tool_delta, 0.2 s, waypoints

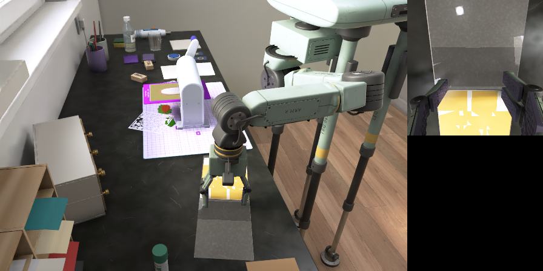R 54 591 594, -1 100 0, -100 -1 5, 82. Camera 1507, 0 56 83, 100 0 0

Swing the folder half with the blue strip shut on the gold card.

R497486503501500475499
